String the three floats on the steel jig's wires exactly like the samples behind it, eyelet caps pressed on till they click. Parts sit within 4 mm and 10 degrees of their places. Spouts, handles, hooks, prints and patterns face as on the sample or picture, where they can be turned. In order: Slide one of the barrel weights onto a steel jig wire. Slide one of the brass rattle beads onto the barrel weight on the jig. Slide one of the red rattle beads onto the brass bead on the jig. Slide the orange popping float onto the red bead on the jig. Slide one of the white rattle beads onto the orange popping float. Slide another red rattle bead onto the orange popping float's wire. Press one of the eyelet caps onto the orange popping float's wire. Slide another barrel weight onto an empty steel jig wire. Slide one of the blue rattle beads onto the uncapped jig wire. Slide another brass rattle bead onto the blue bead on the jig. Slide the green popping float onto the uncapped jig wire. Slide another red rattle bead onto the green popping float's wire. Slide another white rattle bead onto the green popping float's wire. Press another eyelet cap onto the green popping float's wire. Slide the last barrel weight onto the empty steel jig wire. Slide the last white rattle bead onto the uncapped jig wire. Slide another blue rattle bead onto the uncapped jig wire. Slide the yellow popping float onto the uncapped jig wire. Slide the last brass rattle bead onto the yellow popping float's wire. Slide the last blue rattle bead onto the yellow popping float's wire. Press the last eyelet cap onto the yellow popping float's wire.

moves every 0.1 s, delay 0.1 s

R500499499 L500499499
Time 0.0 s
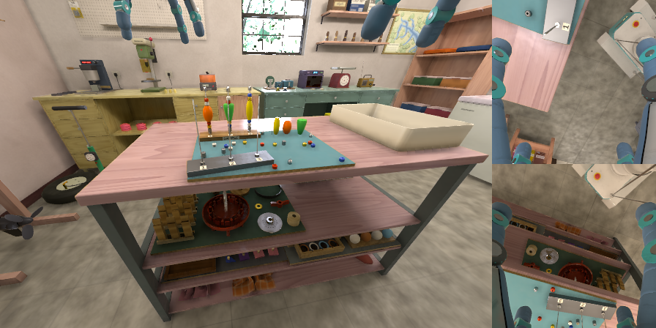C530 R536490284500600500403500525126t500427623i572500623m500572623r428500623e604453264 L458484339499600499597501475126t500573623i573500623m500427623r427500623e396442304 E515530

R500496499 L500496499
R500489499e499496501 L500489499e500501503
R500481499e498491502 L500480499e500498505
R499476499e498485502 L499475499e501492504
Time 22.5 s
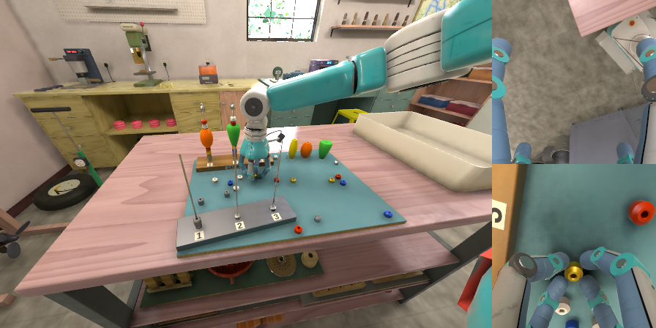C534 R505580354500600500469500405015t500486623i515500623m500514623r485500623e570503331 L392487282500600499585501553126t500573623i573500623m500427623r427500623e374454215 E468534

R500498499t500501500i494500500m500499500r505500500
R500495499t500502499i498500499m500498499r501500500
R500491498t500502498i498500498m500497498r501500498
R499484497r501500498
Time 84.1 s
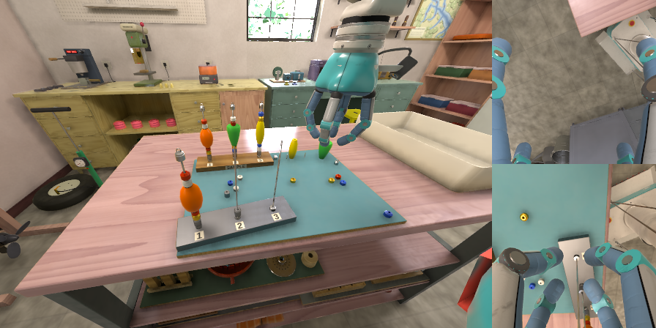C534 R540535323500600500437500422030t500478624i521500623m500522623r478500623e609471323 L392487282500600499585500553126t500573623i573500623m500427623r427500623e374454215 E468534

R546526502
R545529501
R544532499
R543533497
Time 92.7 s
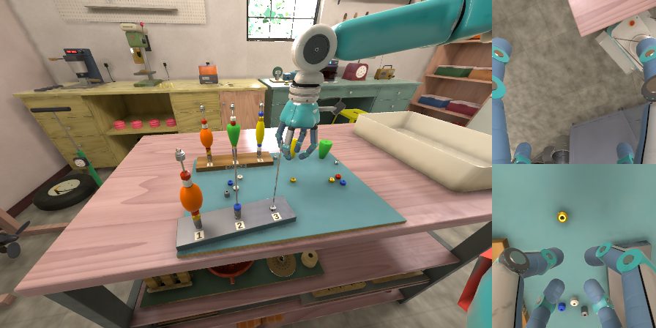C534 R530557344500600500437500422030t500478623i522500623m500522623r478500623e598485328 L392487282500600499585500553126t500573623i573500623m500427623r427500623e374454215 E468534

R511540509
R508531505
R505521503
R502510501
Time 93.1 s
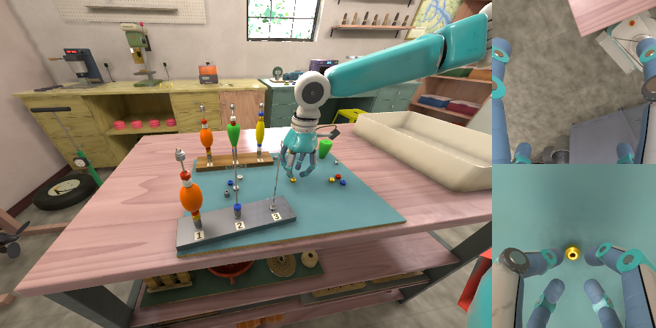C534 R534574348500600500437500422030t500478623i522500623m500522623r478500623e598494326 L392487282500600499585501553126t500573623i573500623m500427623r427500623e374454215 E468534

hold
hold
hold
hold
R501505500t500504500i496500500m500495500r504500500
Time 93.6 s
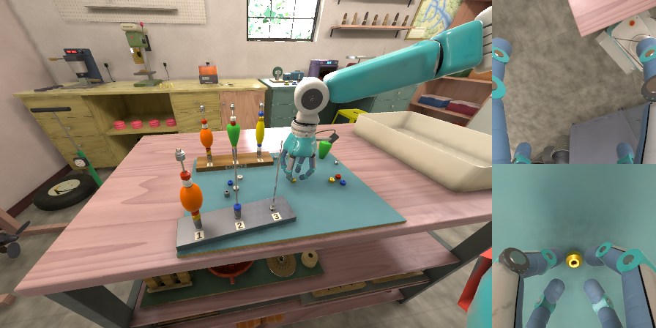C534 R534575348500600500437500422030t500478623i522500623m500522623r478500623e598495326 L392487282500600499585501553126t500573623i573500623m500427623r427500623e374454215 E468534

R501512500t500505500i495500500r505500500e496504501
R500513499t500505500m500495500
R500508499t500505500i495500500m500494500r505500500
R501504499t500505500i495500500m500494500r505500500
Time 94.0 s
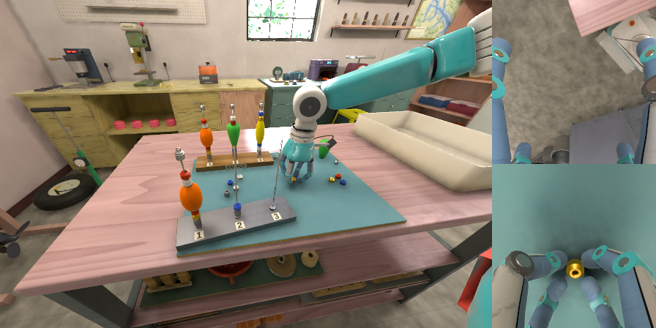C534 R534579349500600500437500422020t500484623i517500623m500517623r483500623e597496326 L392487282500600499585501553126t500573623i573500623m500427623r427500623e374454215 E468534

Rt500505500i495500500m500494500r505500500
Rt500505500i495500500m500494500r505500500
Rt500501500i494500500m500498499r505500500
R501496500t500502499i498500499m500496498r502500499
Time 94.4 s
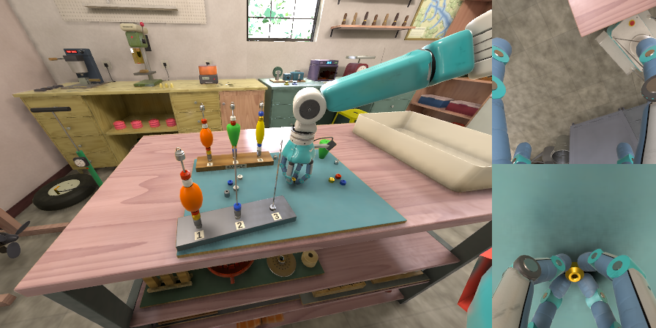C534 R534580349500600500437500422013t500488624i514500624m500514624r486500624e597496326 L392487282500600499585500553126t500573623i573500623m500427623r427500623e374454215 E468534

R500491500
R495485501m500497498
R489480502
R481471501
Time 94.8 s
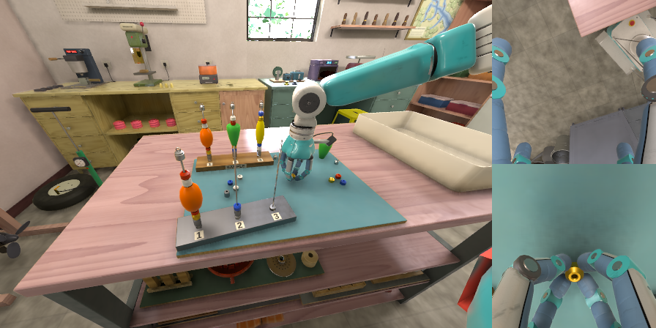C534 R532574349500600500437500422013t500487624i514500624m500514624r487500623e596494327 L392487282500600499585501553126t500573623i573500623m500427623r427500623e374454215 E468534

R474462498m500497499
R471456491
R471455484
R472455478
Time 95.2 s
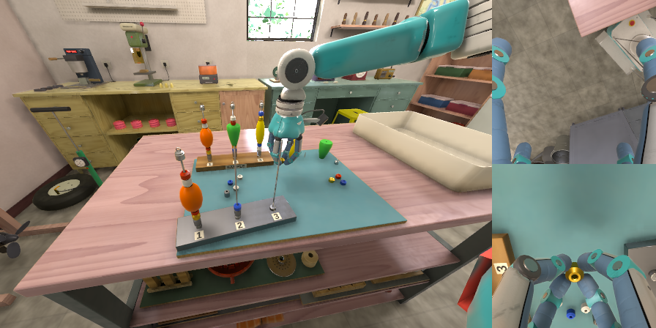C534 R520557346500600500437500422013t500487624i514500624m500514624r487500623e590489331 L392487282500600499585501553126t500573623i573500623m500427623r427500623e374454215 E468534

R475457474
R476458471
R476461468
R476463465
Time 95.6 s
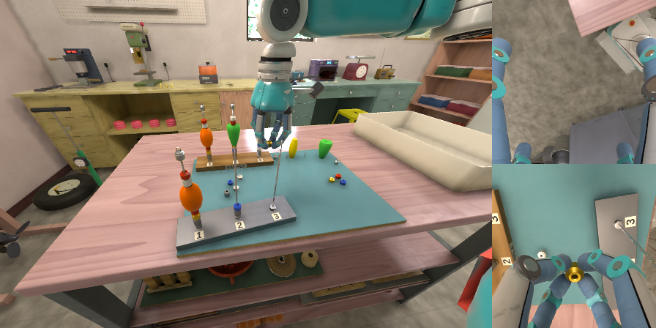C534 R509539333500600500437500422013t500487624i514500624m500514624r487500623e582484334 L392487282500600499585501553126t500573623i573500623m500427623r427500623e374454215 E468534

R476466462
R475472462
R476479464
R480488471
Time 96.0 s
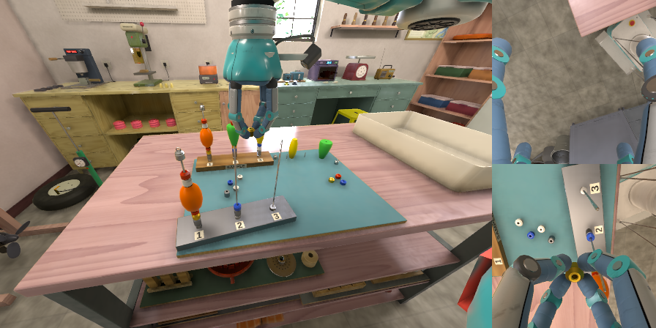C534 R498528318500600500437500422013t500487624i514500624m500514624r487500623e568481337 L392487282500600499585501553126t500573623i573500623m500427623r427500623e374454215 E468534

R485495481
R492499490e488498500
hold
hold
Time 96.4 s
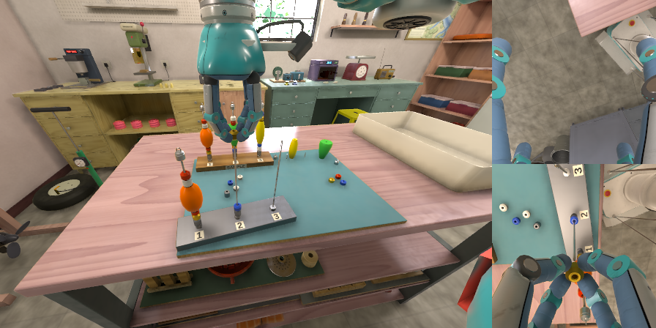C534 R494527312500600500437500422013t500487624i514500624m500514624r487500623e562481337 L392487282500600499585500553126t500573623i573500623m500427623r427500623e374454215 E468534

hold
hold
R501503500
R501507500
R501508499
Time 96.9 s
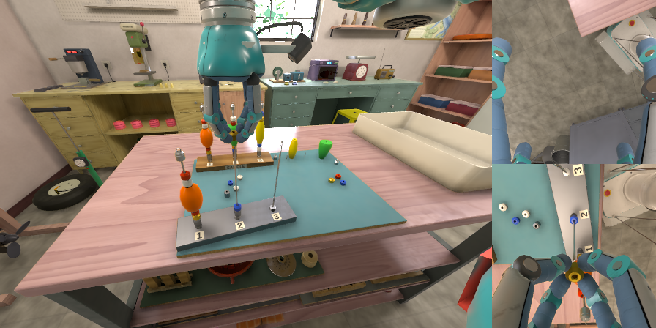C534 R494528313500600500437500422013t500487624i514500624m500514624r487500623e562482337 L392487282500600499585500553126t500573623i573500623m500427623r427500623e374454215 E468534

R501508499
R500512499
R500517499
R501525499
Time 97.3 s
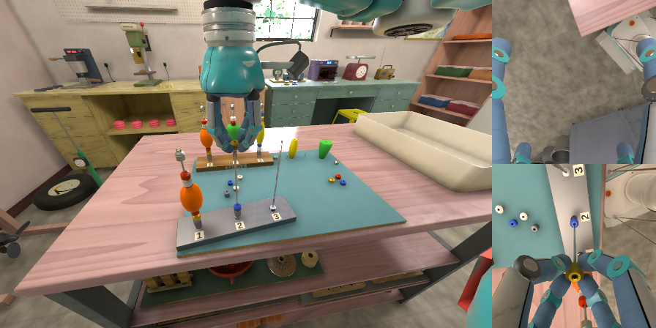C534 R494533313500600500437500422013t500487624i514500624m500514624r487500623e562484336 L392487282500600499585500553126t500573623i573500623m500427623r427500623e374454215 E468534

R501529500
R501527499
R500520499
R500510499
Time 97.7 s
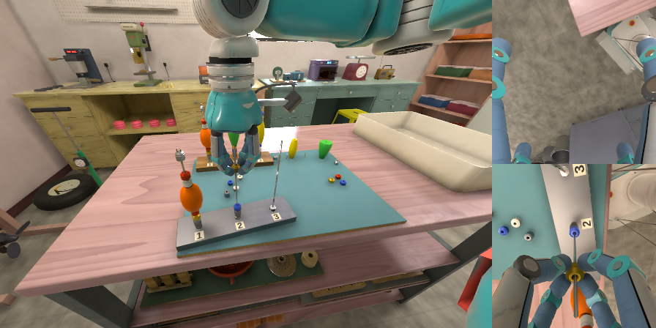C534 R494544313500600500437500422013t500488624i514500623m500514624r487500623e563491335 L392487282500600499585501553126t500573623i573500623m500427623r427500623e374454215 E468534

R501502499
hold
hold
Rt500501499m500498499
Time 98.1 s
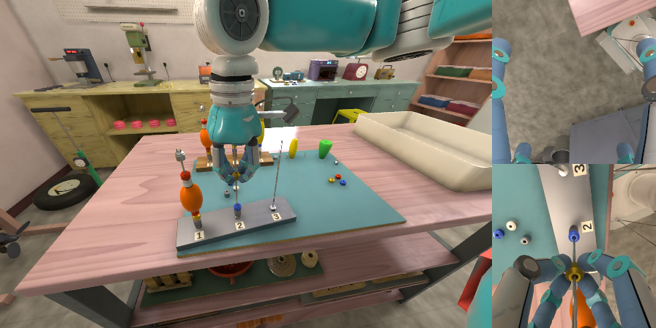C534 R494547313500600500437500422013t500488624i514500623m500514624r487500623e563492335 L392487282500600499585501553126t500573623i573500623m500427623r427500623e374454215 E468534

Ri499500500m500499500r501500500
R500490499t500499500i501500500m500501500r499500500
R500478499t500498500i502500500m500502500r498500500
R500467500t500496501i504500500m500504500r496500500
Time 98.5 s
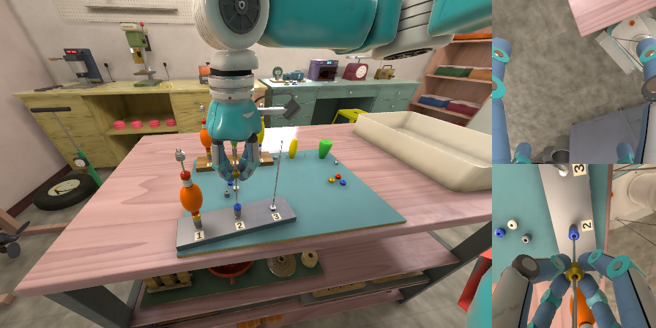C534 R494543313500600500437500422015t500486623i514500624m500515624r486500624e563490335 L392487282500600499585501553126t500573623i573500623m500427623r427500623e374454215 E468534

R501460500t500495500i505500500m500505500r495500500
R505463503t500488500i512500500m500511500r488500500
R510471507t500482499i518500499m500518499r481500499
R519480516i516500500r484500500
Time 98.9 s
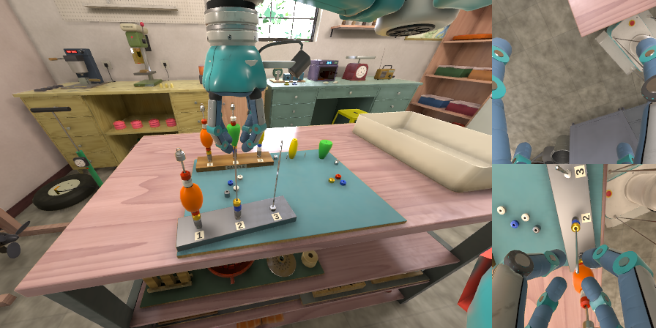C534 R496529314500600500437500422035t500475624i524500623m500524624r476500623e565482337 L392487282500600499585500553126t500573623i573500623m500427623r427500623e374454215 E468534

R528488525
R535496532t500496500i505500500
R539502535r498500500
R540507536
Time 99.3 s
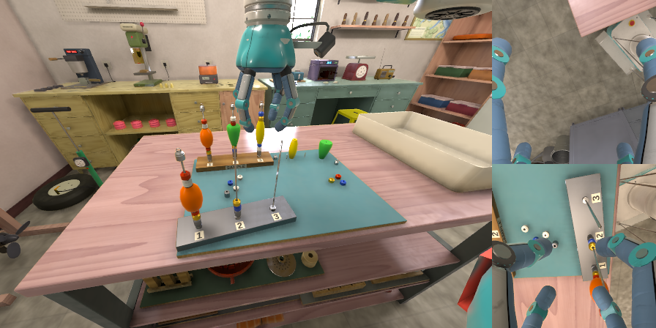C534 R508526325500600500437500422055t500466623i534500623m500534623r466500623e577479336 L392487282500600499585500553126t500573623i573500623m500427623r427500623e374454215 E468534

R540511536
R539513535
R539514535
R539516535
